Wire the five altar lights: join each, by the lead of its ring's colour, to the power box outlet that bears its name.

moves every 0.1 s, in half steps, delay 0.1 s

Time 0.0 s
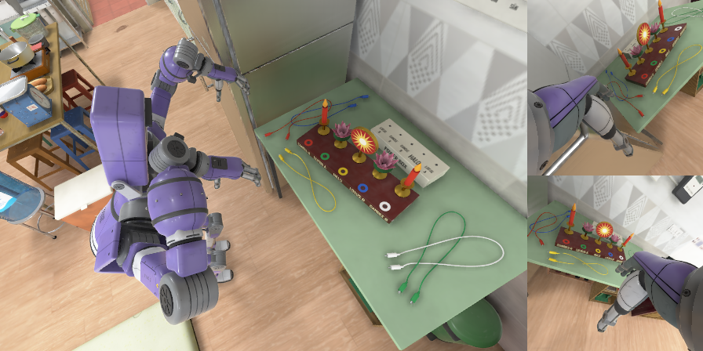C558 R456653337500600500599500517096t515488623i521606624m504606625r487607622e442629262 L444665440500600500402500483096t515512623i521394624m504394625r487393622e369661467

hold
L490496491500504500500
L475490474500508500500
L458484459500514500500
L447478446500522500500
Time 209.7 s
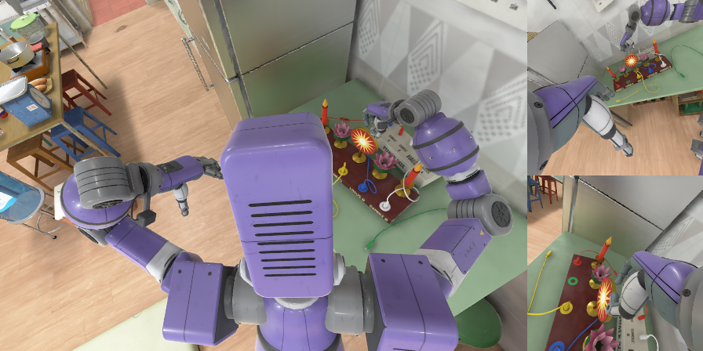C558 R559673385489599500478497598009t517529605i518563607m506543573r490540565e603659303 L445623314500600500436500423096t515512623i521394624m504394625r487393622e380630303

R410534504496530507500
R413536507496530507500
R413540507496530507500
R413542507497530506500
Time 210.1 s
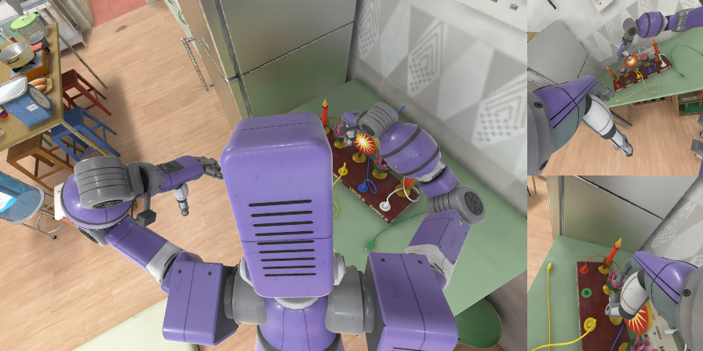C558 R543679385486599500497500600012t517527606i517566607m506543574r490540566e594664311 L445623314500600500436500423096t515512623i521394624m504394625r487393622e380630303

R417544508500530506500
R417548508500530508500e441528530
R420552508500530508500e439528526
R423552511503530508500e436530520
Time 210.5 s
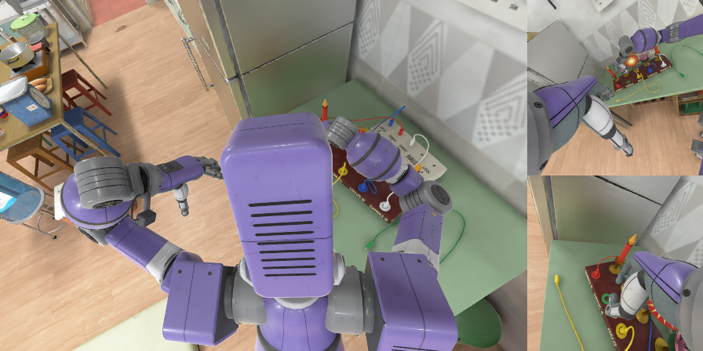C558 R522689387480598502521502598013t517527606i517566607m506543574r490540566e581670318 L445623314500600500436500423096t515512623i521394624m504394625r487393622e380630303

R421556512505530510500
R427560512505530510500
R430562512506530508500
R433564514506530508500
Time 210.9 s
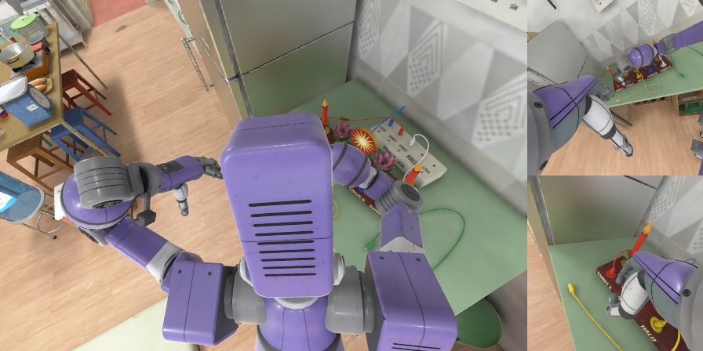C558 R508699390475597508539502592013t517527606i517566607m506543574r490540566e567677322 L445623314500600500436500423096t515512623i521394624m504394625r487393622e380630303

R436564514509528508500
R443562513509526508500
R448558512509524508500e443520494
R459548512507520507500
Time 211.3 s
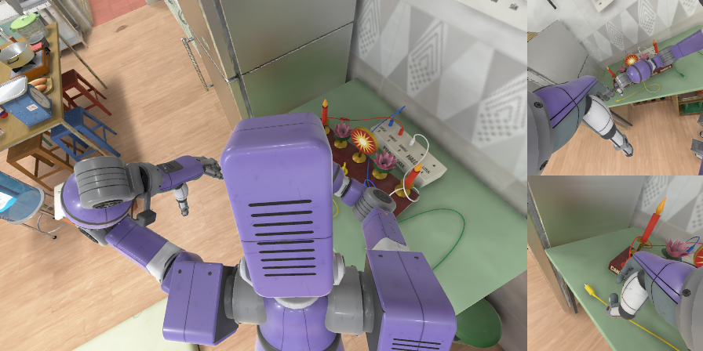C558 R494713393473595518558501582013t517527606i517566607m506543574r490540566e552684321 L445623314500600500436500423096t515512623i521394624m504394625r487393622e380630303

R472538510507514504500
R485520505506508503500
hold
R500500500
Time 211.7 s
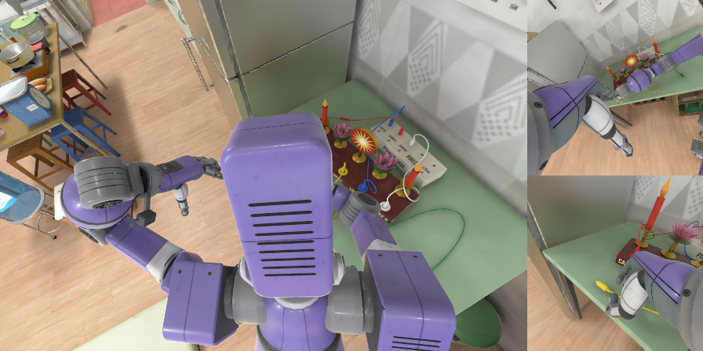C558 R486722395472592527568500573013t517527606i517566607m506543574r490540566e544687320 L445623314500600500436500423096t515512623i521394624m504394625r487393622e380630303

hold
hold
hold
R494504522
R489510542e474474517
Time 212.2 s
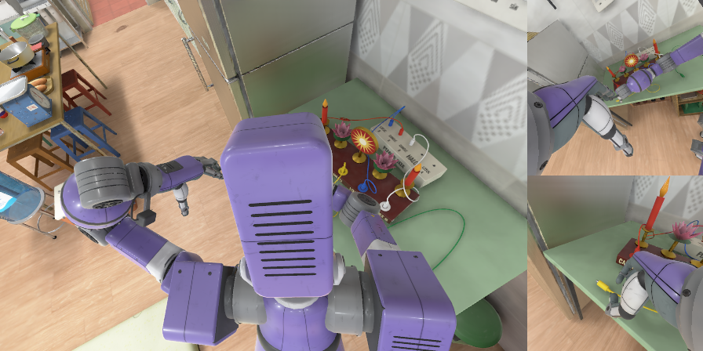C558 R486722395471592527568500573013t517527606i517566607m506543574r490540566e544687320 L445623314500600500436500423096t515512623i521394624m504394625r487393622e380630303

R488526543e474470520
R491540530e479478514
R496542516e486490506
R499532507e493496502
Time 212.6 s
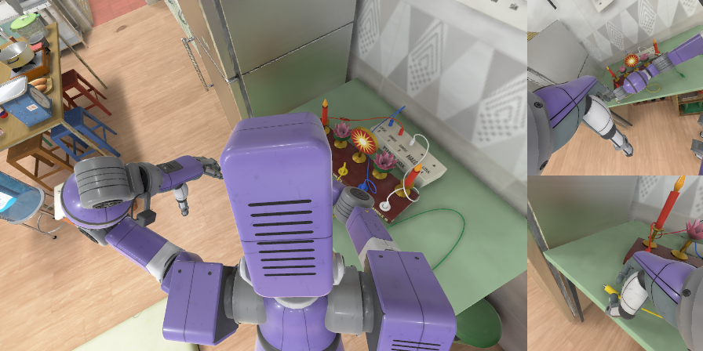C558 R484728403472592527568500573013t517527606i517566607m506543574r490540566e539682323 L445623314500600500436500423096t515512623i521394624m504394625r487393622e380630303

R500518500
hold
hold
hold
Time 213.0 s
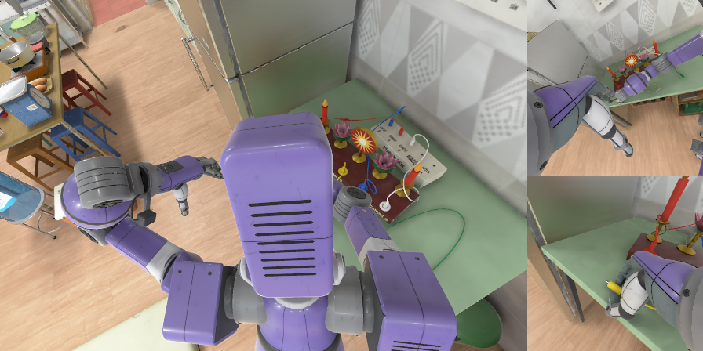C558 R484732404471592527568500573013t517527606i517566607m506543574r490540566e538682323 L445623314500600500436500423096t515512623i521394624m504394625r487393622e380630303

Rt500505500i500495500
hold
hold
Ri501495500
Rt500501500i501495500
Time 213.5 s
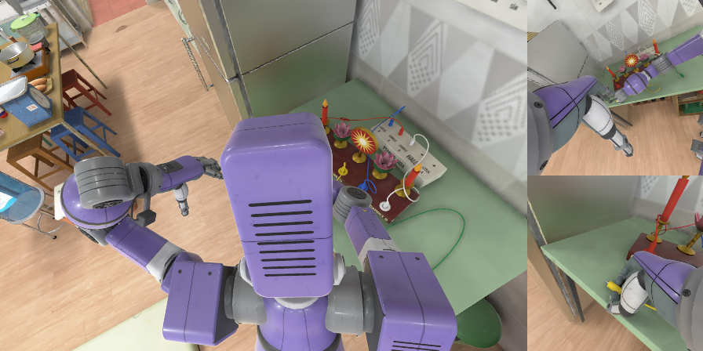C558 R484732404471592527568500573006t517532606i518562608m507543574r490540566e538682323 L445623314500600500436500423096t515512623i521394624m504394625r487393622e380630303

Rt500502500
Rt500500499i500498499
Rt501507496i501494496m500500498r500500498
Rt502512494i502489493m500500497r500500497
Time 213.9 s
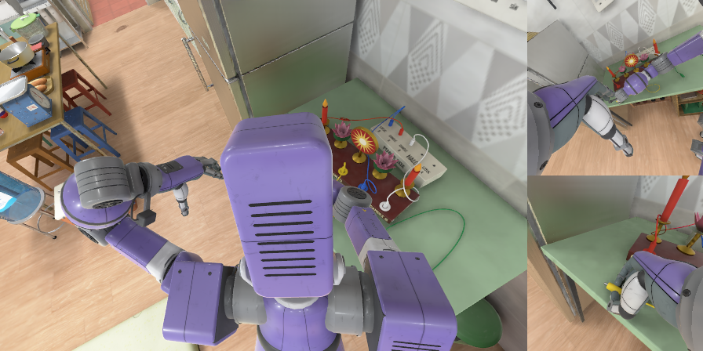C558 R484732404471592527568500573004t517532606i518559608m507543574r490540566e538682323 L445623314500600500436500423096t515512623i521394624m504394625r487393622e380630303

Rt502514493i502488492m500500497
Rt502513494i503486492m500500497r500500497
Rt502514493m500500497r500500497
Rm500500497
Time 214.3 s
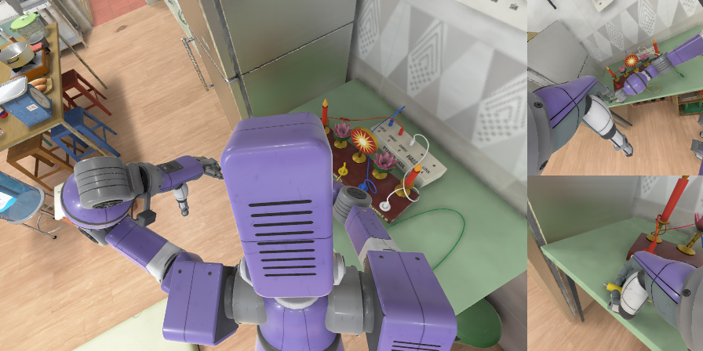C558 R484732404471592527568500573001t517535605i518558607m507543570r490540562e538682323 L445623314500600500436500423096t515512623i521394624m504394625r487393622e380630303

Rm500500497r500500497
hold
Rm500500497r500501497e496508496
Re487522485
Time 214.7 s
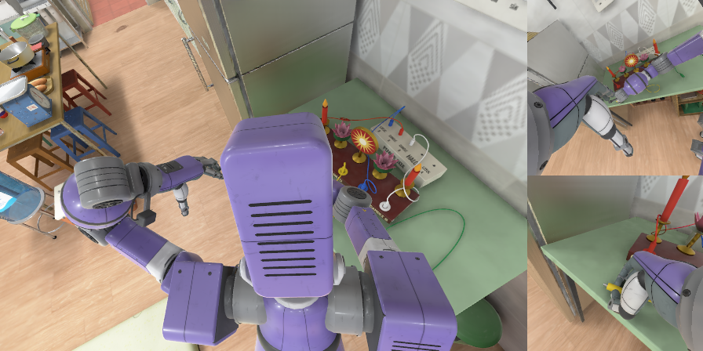C558 R484732404471592527568500573001t517535606i518558608m507543567r490540559e538682323 L445623314500600500436500423096t515512623i521394624m504394625r487393622e380630303

Rm500500497r500501498e481532477
Re475536474
R500500500e472534472
Rm500501499r500501499e469530472
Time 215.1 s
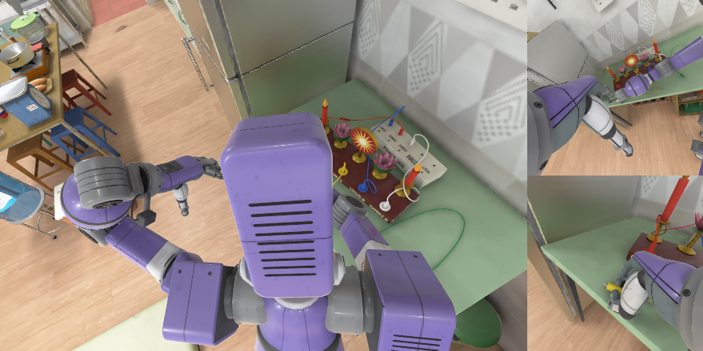C558 R484732404471592527568500573001t517535606i518558608m507543564r490541557e535687319 L445623314500600500436500423096t515512623i521394624m504394625r487393622e380630303

Re466526472
Re466522475
hold
hold
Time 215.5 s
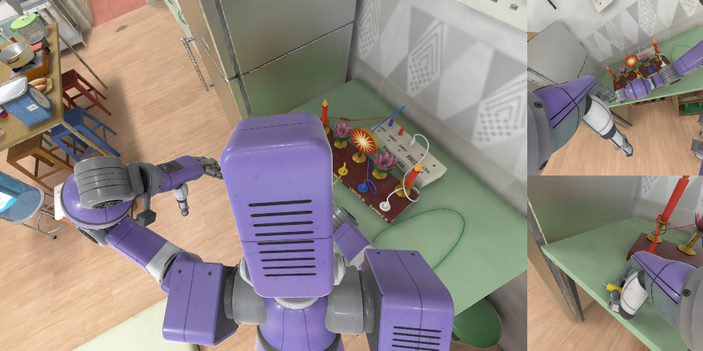C558 R484732404471592527568500573001t517535606i518558608m507544563r490542556e528693314 L445623314500600500436500423096t515512623i521394624m504394625r487393622e380630303

hold
R507474495e517498508
R515446489e540492518
R536428481500494500500e575488525
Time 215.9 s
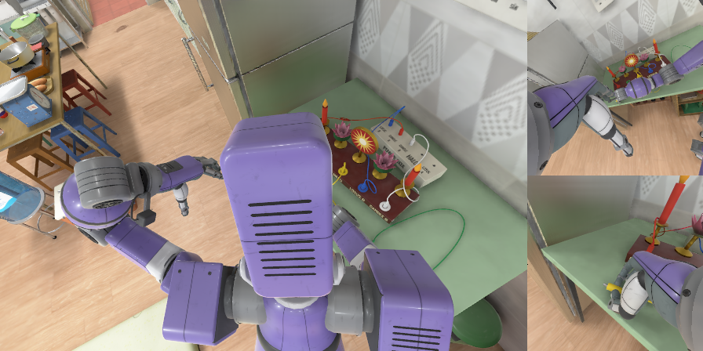C558 R485728403472592527568500573001t517535606i518558608m507544563r490542556e529693313 L445623314500600500436500423096t515512623i521394624m504394625r487393622e380630303

R557426476500486497500e596488520
R572426471500478494500e602492509
R574432472500474492500e593494498
R577436475501470490500e592490494
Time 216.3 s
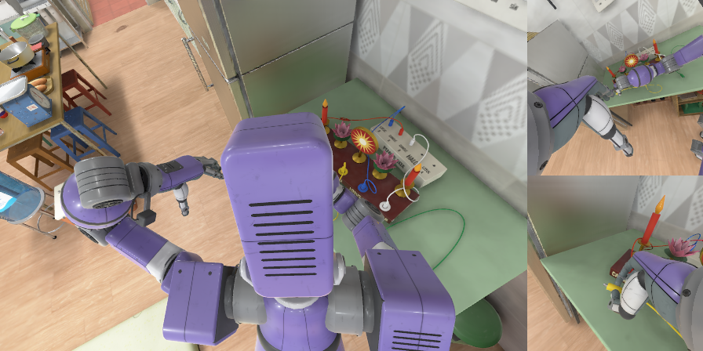C558 R494715399471592526562498578001t517535606i518558608m507544563r490542556e546691317 L445623314501600500436500423096t515512623i521394624m504394625r487393622e380630303

R575440477501470490500e583492489
R575442477502468489500e577490486
R571444478502468486500
R570442480504468484500
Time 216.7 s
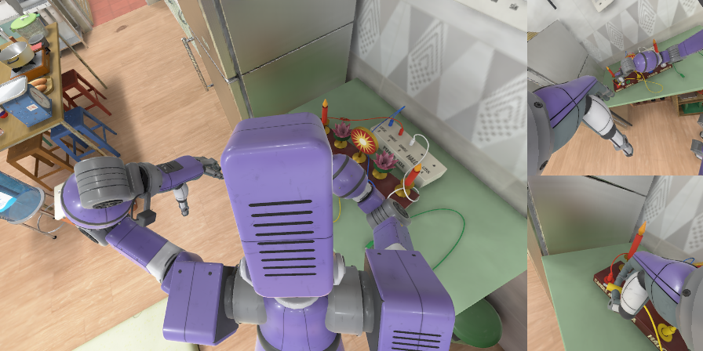C558 R512701393474594521541491591001t517535606i518558608m507544563r490542556e564690315 L445623314500600500436500423096t515512623i521394624m504394625r487393622e380630303

R568446478504468484500
R568450478504468484500
R564454480505468483500
R566452481506468481500
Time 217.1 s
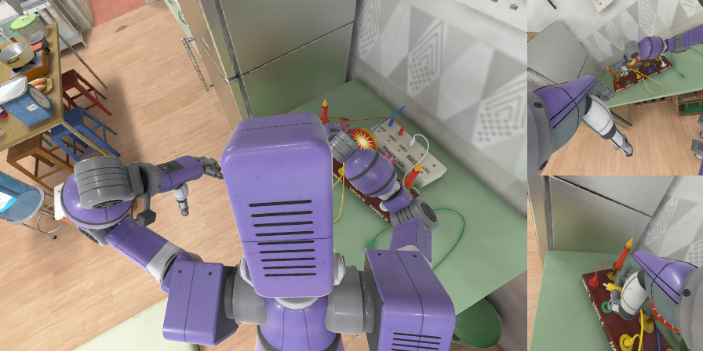C558 R527690389480596519518485597001t517535606i518558608m507544563r490542556e579684311 L445623314501600500436500423096t515512623i521394624m504394625r487393622e380630303

R566454481506470481500
R563456481508472480500e562460473
R564458480507470477500
R563462481507472477500
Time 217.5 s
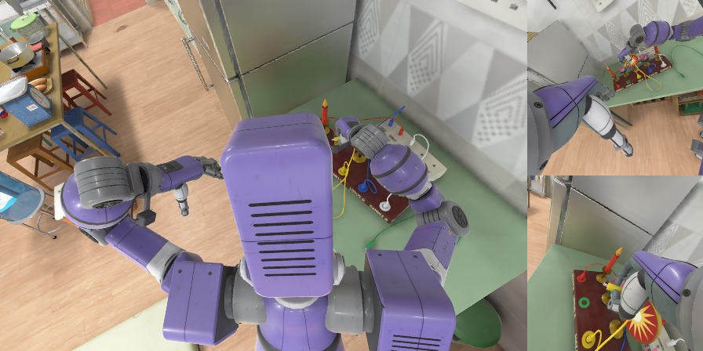C558 R540680385491597521493478597001t517535606i518558608m507544563r490542556e592677306 L445623314500600500436500423096t515512623i521394624m504394625r487393622e380630303

R566462481507472477500
R566464481510474477500
R566468481512474475500
R566476481512476475500
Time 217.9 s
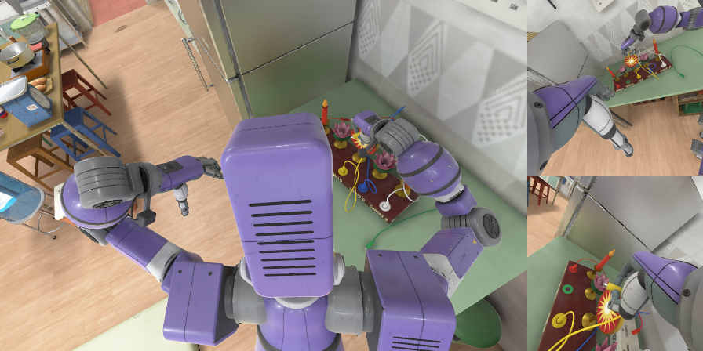C558 R554672381503596527470475592001t517535606i518558608m507544563r490542556e603670299 L445623314500600500436500423096t515512623i521394624m504394625r487393622e380630303

R570480483513476474500
R570488483513476474500
R571492484513478474500
R571498484514478472500
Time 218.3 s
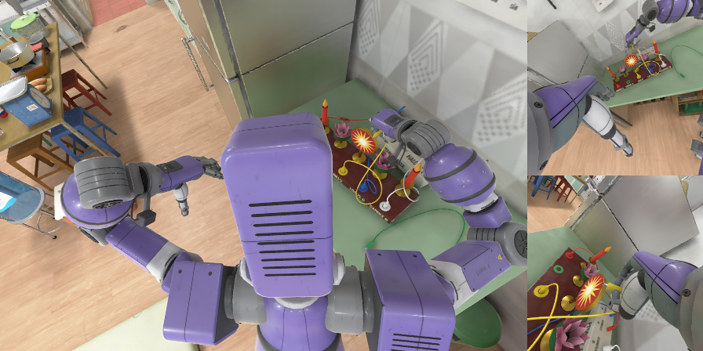C558 R569668378515591538450474582001t517535606i518558608m507544563r490542556e612664287 L445623314501600500436500423096t515512623i521394624m504394625r487393622e380630303

R573504485514478472500
R573510485516480474500t502513494i503485491m500501500r500501500
R573516485516482474500
R574522487517482472500
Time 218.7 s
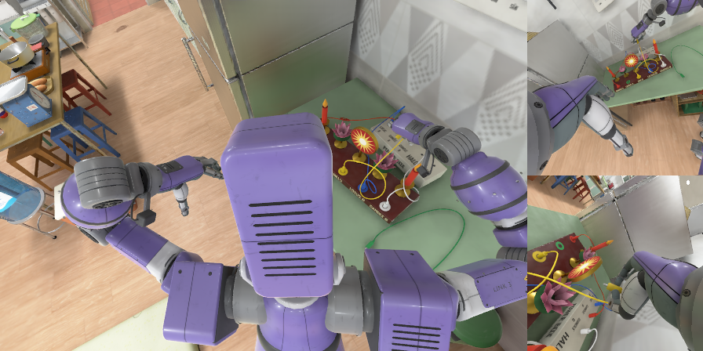C558 R585669375525583550433477571001t517535606i519557608m507545563r490543556e618657273 L445623314501600500436500423096t515512623i521394624m504394625r487393622e380630303

R575526489520482472500
R572530495519482474500
R572534498519482474500
R570542507520484472500
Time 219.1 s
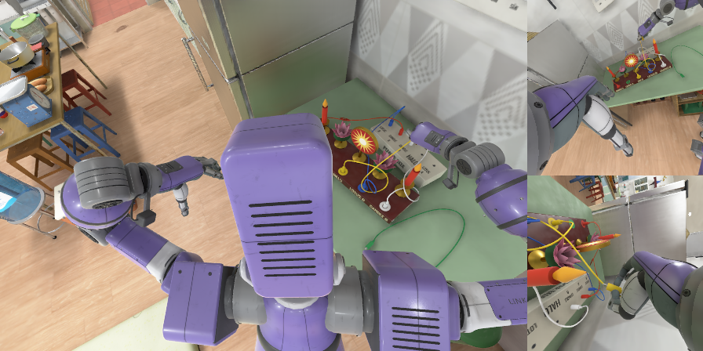C558 R598673374532571563422482560002t517535606i519557608m507545563r490543556e621646259 L445623314500600500436500423096t515512623i521394624m504394625r487393622e380630303

R564550515521486474500
R554562527520486475500
R544572540521486474500
R532574545520486475500e486598533
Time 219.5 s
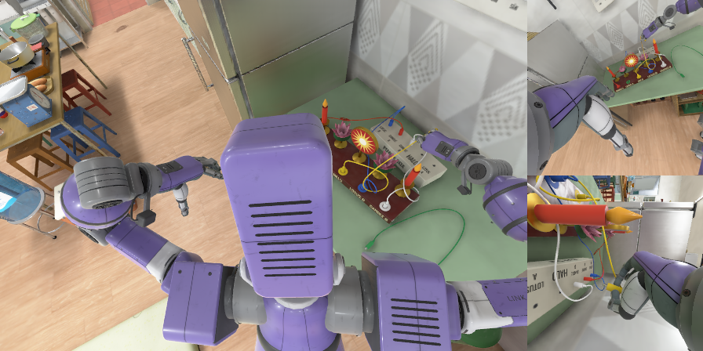C558 R612683377536555575414489549002t517535606i519557608m507545563r490543556e621645258 L445623314500600500436500423096t515512623i521394624m504394625r487393622e380630303

R525574541517488478500t503514493e476606532
R514566529512492484500
R506556514507496490500
R503530506
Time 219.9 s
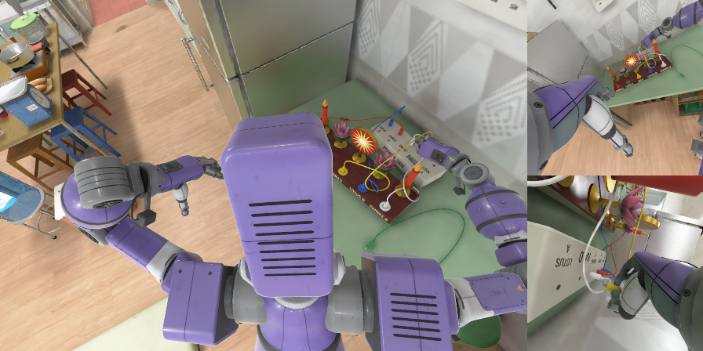C558 R618699386536540584409497541002t517535606i519557608m507545563r490543556e617666264 L445623314500600500436500423096t515512623i521394624m504394625r487393622e380630303

R500514503
hold
hold
R500508500
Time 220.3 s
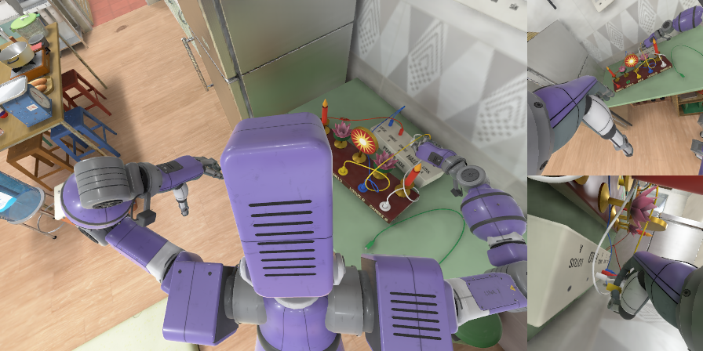C558 R618702386537538585409498541002t517535606i519557608m507545563r490543556e615671265 L445623314500600500436500423096t515512623i521394624m504394625r487393622e380630303

R499518499501500501500
R499524499
R497524500
R499522501
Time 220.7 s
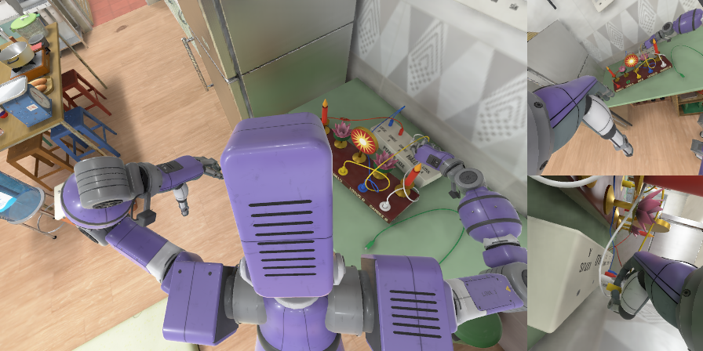C558 R618705386537538585409497540002t517535606i519557608m507545563r490543556e614674265 L445623314500600500436500423096t515512623i521394624m504394625r487393622e380630303

R500518500
R500514500
R500510500
R500508500
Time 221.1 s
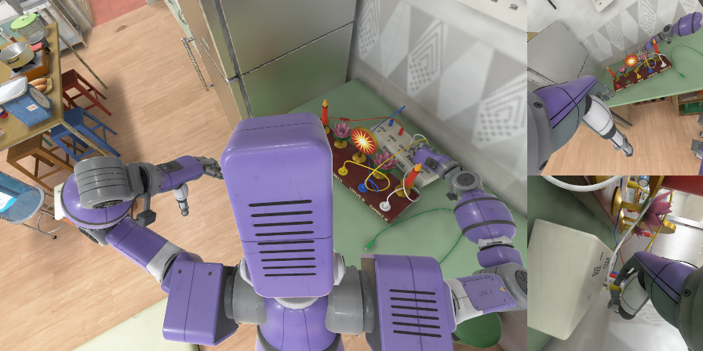C558 R617709386537538585409497541002t517535606i519557608m507545563r490543556e612677265 L445623314500600500436500423096t515512623i521394624m504394625r487393622e380630303

R500506500t502516491i503484490
R500506500
R500506500
R500508500
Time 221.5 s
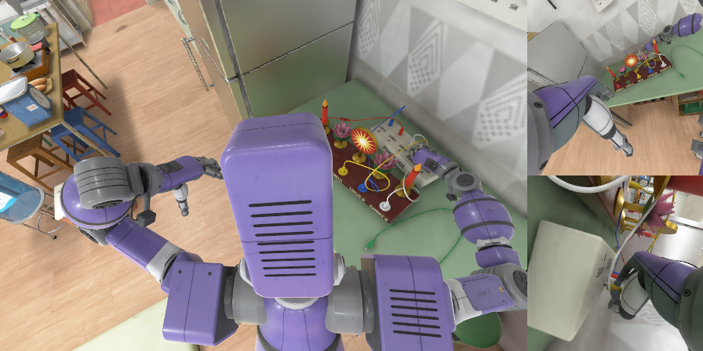C558 R618710386537538585409497541002t517535606i518557608m507545563r490543556e612678265 L445623314500600500436500423096t515512623i521394624m504394625r487393622e380630303

R500510500
R500510500501500501500
R500512500
hold
